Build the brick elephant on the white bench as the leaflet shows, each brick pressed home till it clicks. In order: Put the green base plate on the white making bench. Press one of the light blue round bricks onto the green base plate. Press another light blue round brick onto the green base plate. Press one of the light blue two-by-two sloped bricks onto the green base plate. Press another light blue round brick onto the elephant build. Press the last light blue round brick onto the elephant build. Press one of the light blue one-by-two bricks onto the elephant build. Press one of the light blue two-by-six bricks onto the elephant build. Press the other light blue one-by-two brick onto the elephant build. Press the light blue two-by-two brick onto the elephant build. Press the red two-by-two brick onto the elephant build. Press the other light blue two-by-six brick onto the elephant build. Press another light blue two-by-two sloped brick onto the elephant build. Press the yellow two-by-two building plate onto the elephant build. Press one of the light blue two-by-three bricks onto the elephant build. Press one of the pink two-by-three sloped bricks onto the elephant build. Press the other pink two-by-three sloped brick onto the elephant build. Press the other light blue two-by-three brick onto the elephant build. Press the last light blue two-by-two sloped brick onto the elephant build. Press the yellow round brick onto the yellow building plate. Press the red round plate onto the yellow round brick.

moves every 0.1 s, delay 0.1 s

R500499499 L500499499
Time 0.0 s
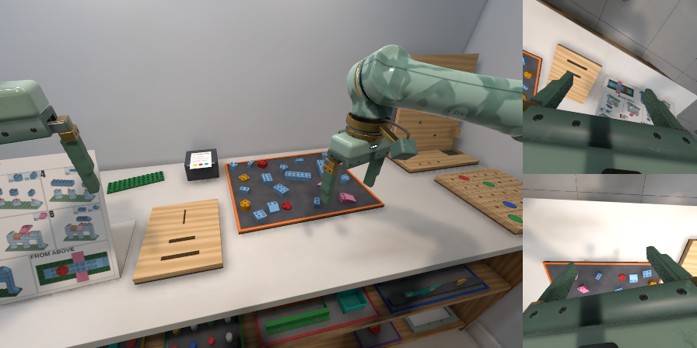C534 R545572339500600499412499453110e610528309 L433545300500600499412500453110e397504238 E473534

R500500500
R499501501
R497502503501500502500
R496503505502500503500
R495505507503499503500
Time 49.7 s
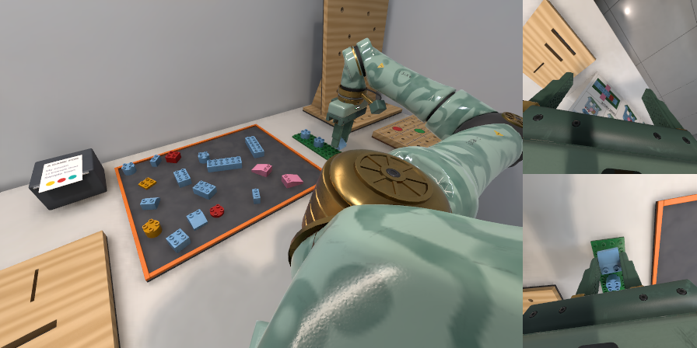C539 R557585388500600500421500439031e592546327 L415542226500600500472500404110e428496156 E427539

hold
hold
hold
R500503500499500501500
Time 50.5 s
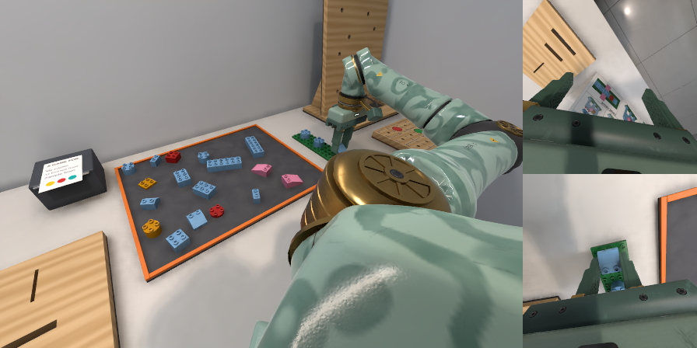C539 R557590388500600498417498444031e592549327 L415542226500600500472500404110e428496156 E427539

R500508499
R500505500
R501503500
R501501499
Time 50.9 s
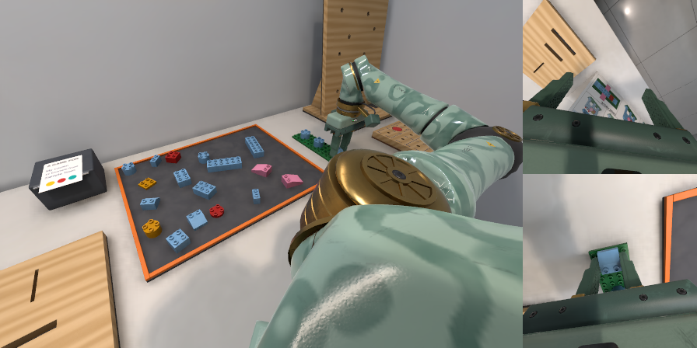C539 R557593388499600498417499444031e592551326 L415542226500600500472500404110e428496156 E427539

R501500498
R501500500
R501500501
R500500502
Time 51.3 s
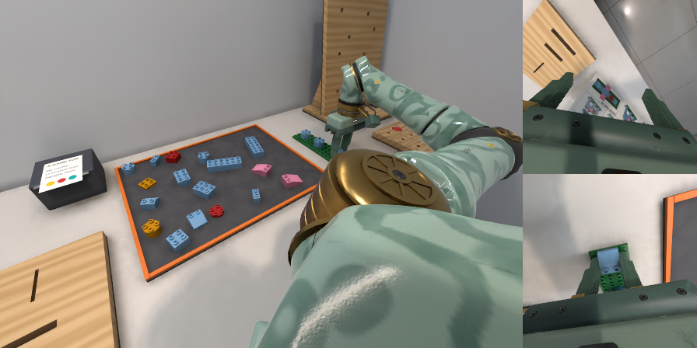C539 R557593388499600498417498444031e592551326 L415542226500600500472500404110e428496156 E427539

R499500501
R499500499
R499501498
R500502498
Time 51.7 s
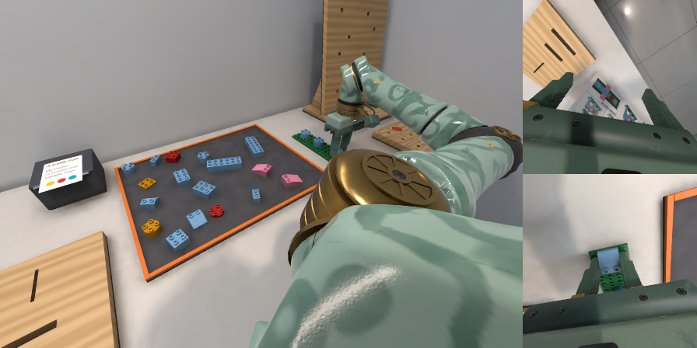C539 R557593388500600498417499444031e592551326 L415542226500600500472500404110e428496156 E427539

R501504499
R502507500499500500500
R501509500
R501508500
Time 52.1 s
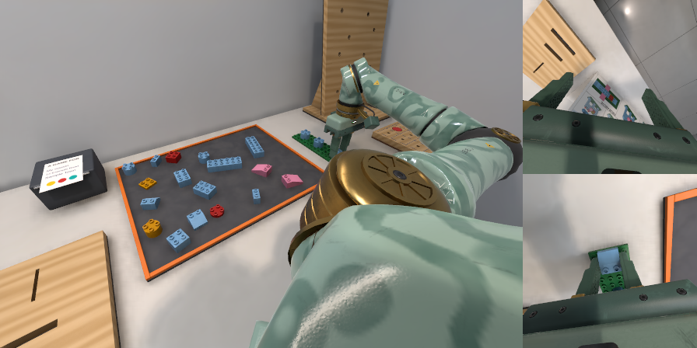C539 R557594388499600498417498444031e592552326 L415542226500600500472500404110e428496156 E427539

R501507500
R501504500
R501501500
hold
R501500500
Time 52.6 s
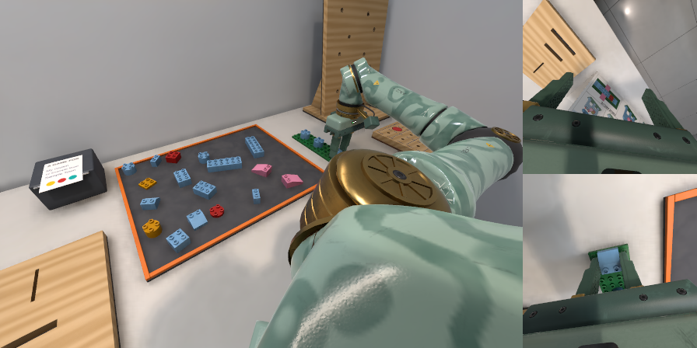C539 R557594388499600498417498444031e592552326 L415542226500600500472500404110e428496156 E427539

hold
hold
R501500500500500500527
hold
hold
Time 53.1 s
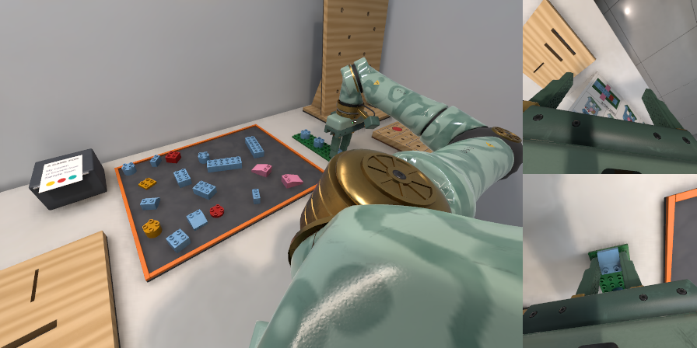C539 R557594388499600498417498444044e592552326 L415542226500600500472500404110e428496156 E427539

hold
R500494499
R499483499500499500500
R497476500500492500500
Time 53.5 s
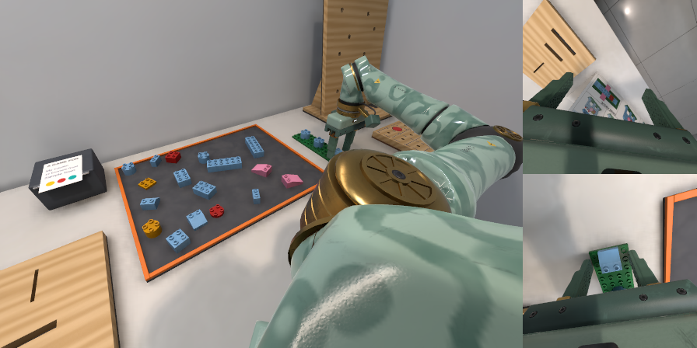C539 R557592388499600498417498444058e592551326 L415542226500600500472500404110e428496156 E427539

R492475500500482500500e497483507
R484480499500475500500e495485509
R474487498500472500500e493488511
R468493498500472500500e490492515
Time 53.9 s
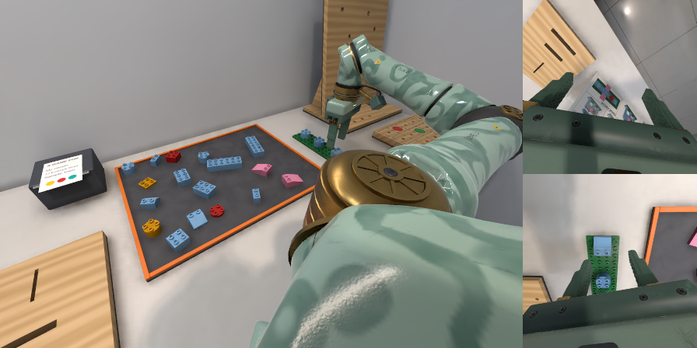C539 R552583387500600498437498422058e591544328 L415542226500600500472500404110e428496156 E427539

R465497499500472500500
R463498499500472500500
R463498498500472500500
R463498498500472500500
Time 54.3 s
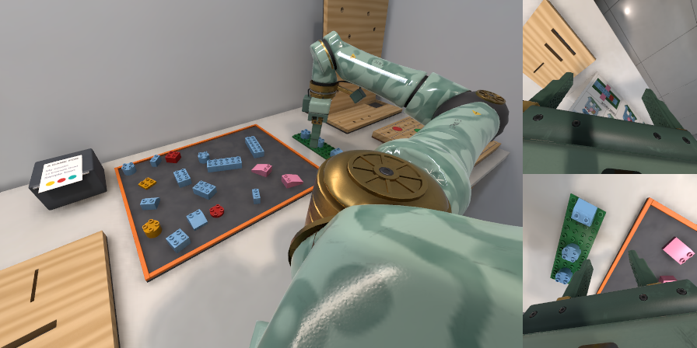C539 R536581387501600498476499403058e586540335 L415542226500600500472500404110e428496156 E427539

R464498498500473500500
R463498498500472501500e480499519
R463499498500472501500e480501518
R464500498500472500500e480499517
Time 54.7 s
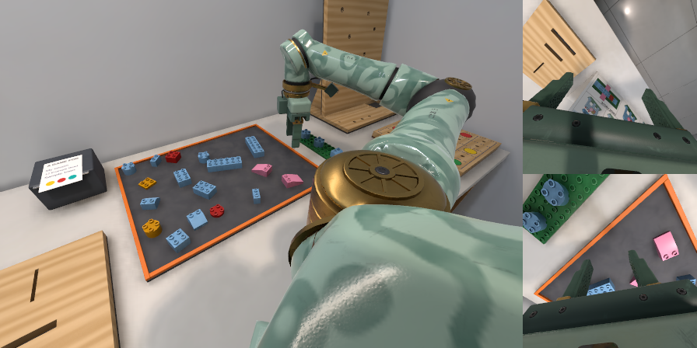C539 R520580386501600499519499402058e578538343 L415542226500600500472500404110e428496156 E427539

R463500498500472500500
R463500499500473501500
R464501498500473501500
R464501497500472501500
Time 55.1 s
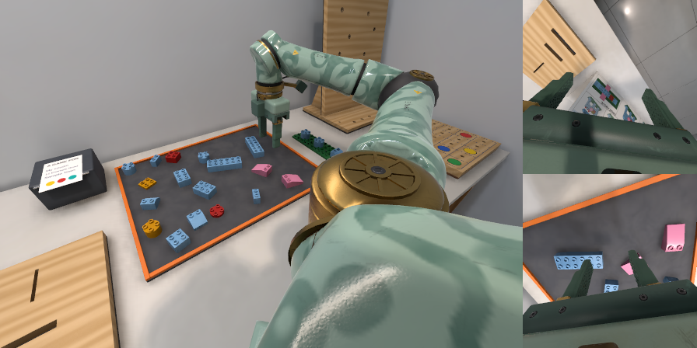C539 R503581385501600499558498418058e568537351 L415542226500600500472500404110e428496156 E427539

R463501498501472501500
R464502499501472500500
R463503498500472500500
R464503498500473500500
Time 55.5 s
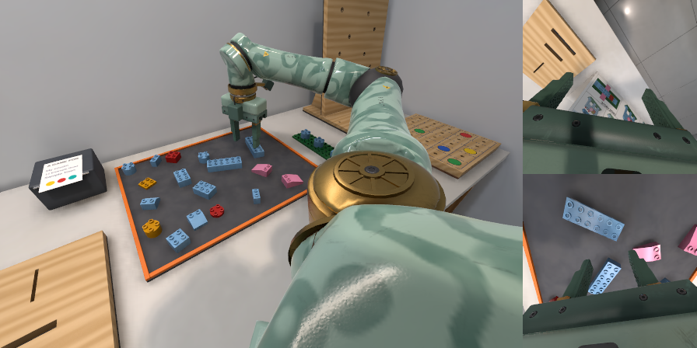C539 R487582384501600500587499450058e555537358 L415542226500600500472500404110e428496156 E427539

R464503498500472501500
R464504498500472501500
R464504498500472500500
R465505498501473500500
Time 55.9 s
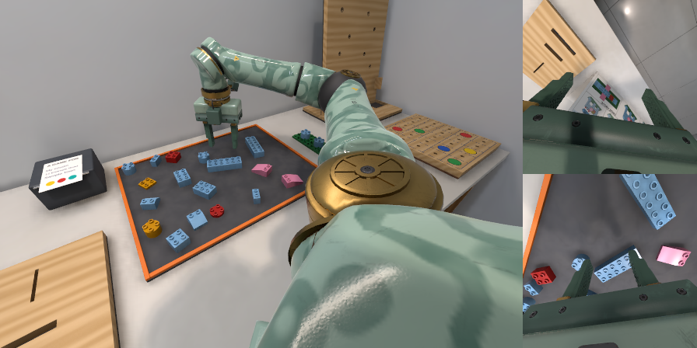C539 R471584383501600500600499491058e541540362 L415542226500600500472500404110e428496156 E427539

R469507498500474501500
R477507498500477501500
R486507499501484501500
R493505500501490501500e493498501
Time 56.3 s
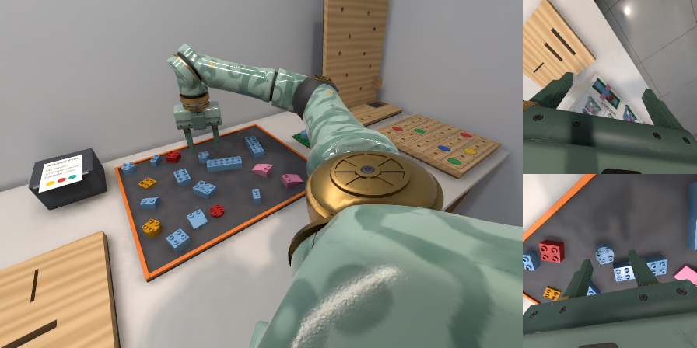C539 R459587382500600500596500528058e529543363 L415542226500600500472500404110e428496156 E427539

R498502500500496500500
hold
hold
R501506499
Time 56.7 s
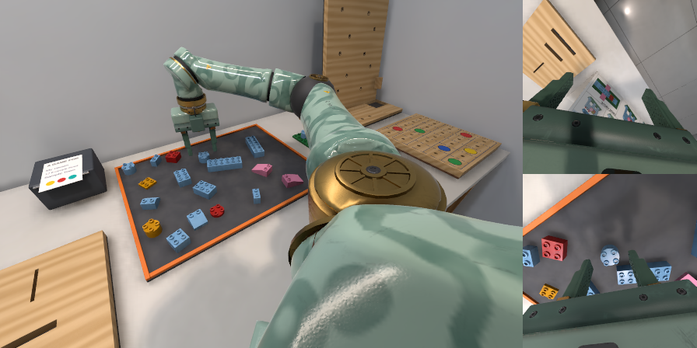C539 R458588382500600500594500533058e527542363 L415542226500600500472500404110e428496156 E427539

R501511499
R501512500500499500500
R501511500
R500507500
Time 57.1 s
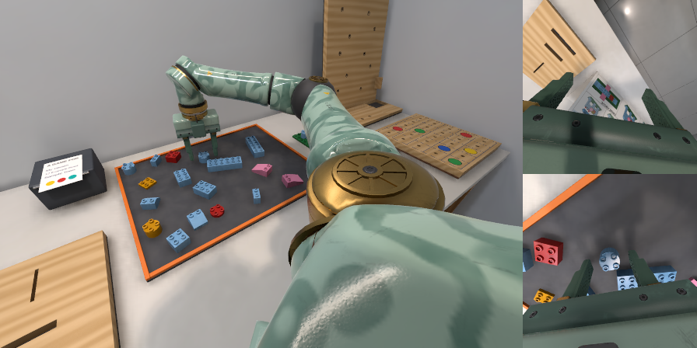C539 R458593382500600500594500534058e528543363 L415542226500600500472500404110e428496156 E427539

R500503500
hold
hold
R501499499500500501460
R501499499500500501460
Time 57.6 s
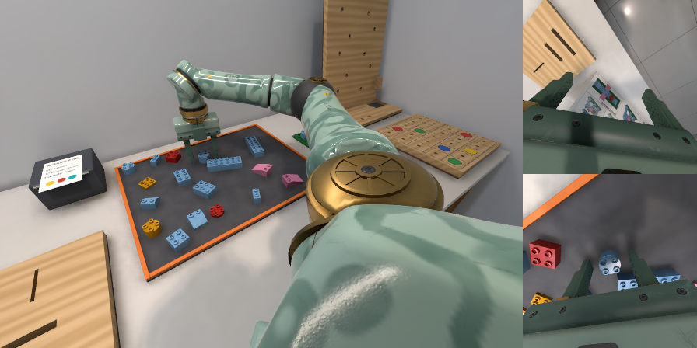C539 R458594382500600500594500534058e528543363 L415542226500600500472500404110e428496156 E427539

R500499500500500500460
R500499500500500500490
R500499500500500500490
R501499500500500500490
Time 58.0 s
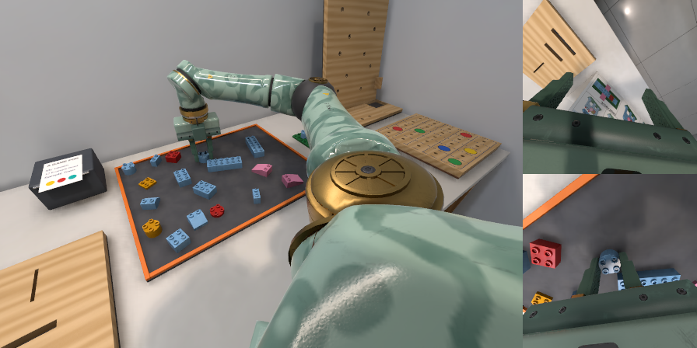C539 R458594382500600500594500534030e528543363 L415542226500600500472500404110e428496156 E427539

hold
hold
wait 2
R501488500
R503477501
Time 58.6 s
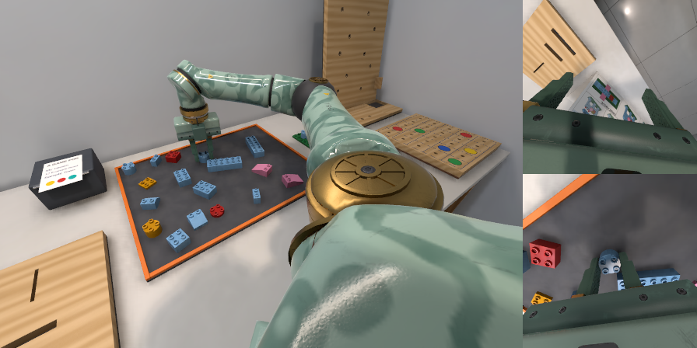C539 R458594382500600500594500534030e528543363 L415542226500600500472500404110e428496156 E427539

R512471504500498500500
R524472510500497500500
R536481515500496499500
R544490518500496499500
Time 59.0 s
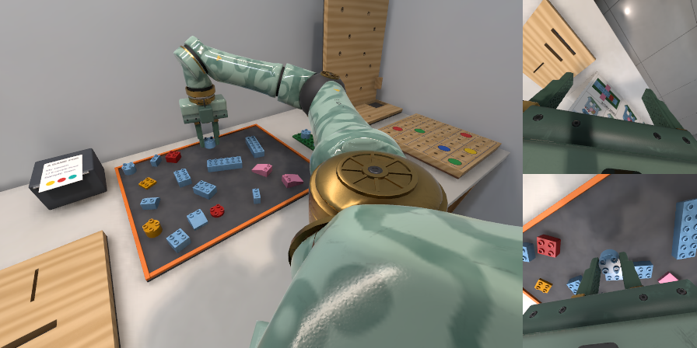C539 R465582385499600500593501537030e532541363 L415542226500600500472500404110e428496156 E427539

R547495519500496500500
R547496520500496500500
R547497520500497499500
R547498520500497499500
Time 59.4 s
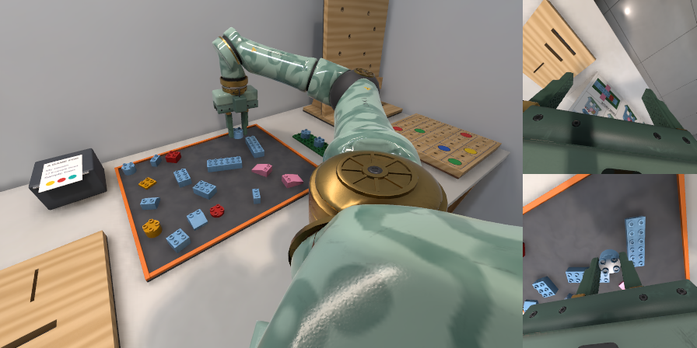C539 R485580394499600500590501543030e547539361 L415542226500600500472500404110e428496156 E427539

R546499520500496499500
R547500520500496500500e524499490
R548501520500496500500
R547502520500497499500
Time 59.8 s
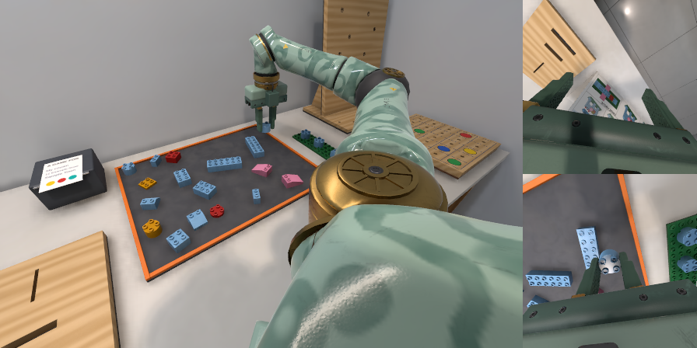C539 R505581403499600500588501548030e558538356 L414542226500600500472500404110e428497156 E427539

R547503520501497499500
R546503519501496500500
R544504518500496500500
R540506517500497499500e504501498
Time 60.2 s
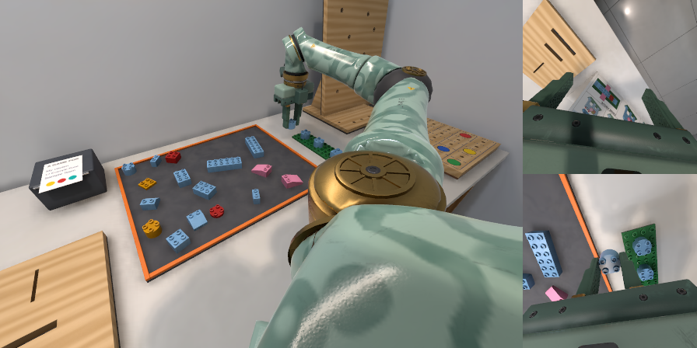C539 R526582412499600500585501553030e565536353 L414542226500600500472500404110e428497156 E427539

R529508513501498499500
R519509508501498500500
R510505503
hold
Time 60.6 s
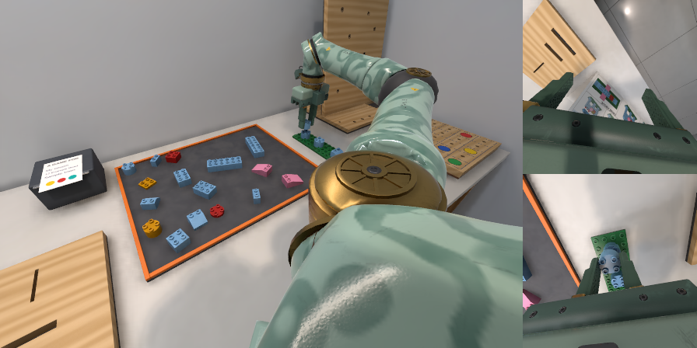C539 R537586417500600500583500556030e567536351 L415542226500600500472500404110e428496156 E427539

R500500500
hold
hold
R500503499500500501500
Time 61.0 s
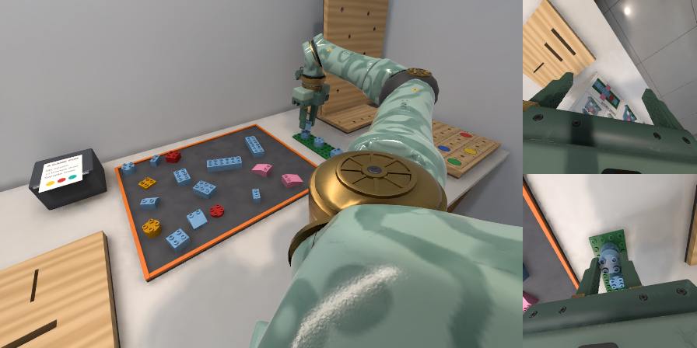C539 R537586417500600500583500556030e567536351 L415542226500600500472500404110e428496156 E427539

R501506499500500502500
R501506500
R501504500
R500503500
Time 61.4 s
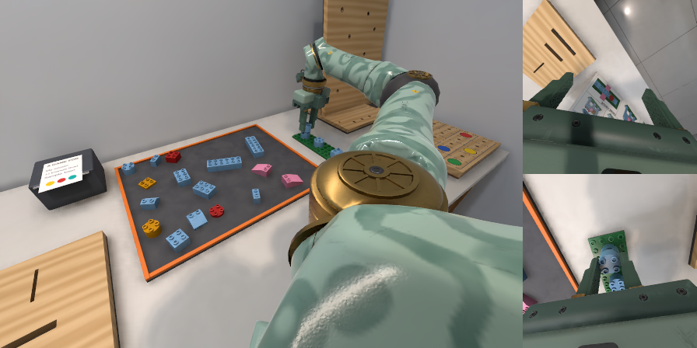C539 R537588417498600500583502556030e568537351 L415542226500600500472500404110e428496156 E427539

R500502500
R501501499
hold
hold
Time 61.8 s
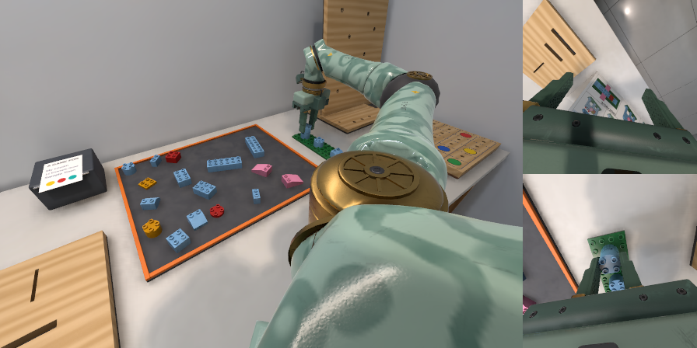C539 R537589417498600500583502556030e568537351 L415542226500600500472500404110e428496156 E427539

R501500501
R500501502
R499501501
R499501499
R499501498
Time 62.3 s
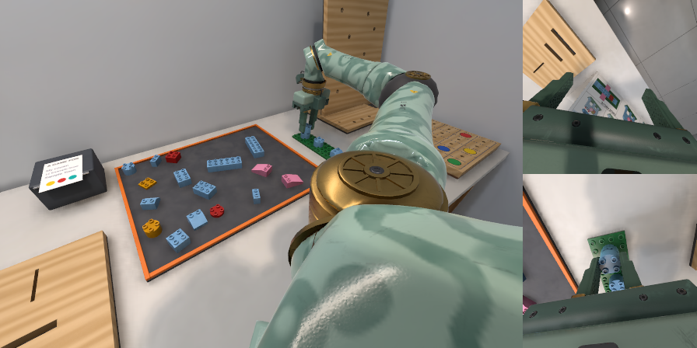C539 R537589418498600500583502556030e568537351 L415542226500600500472500404110e428496156 E427539

R500502498
R501504499
R501507500
R501509500
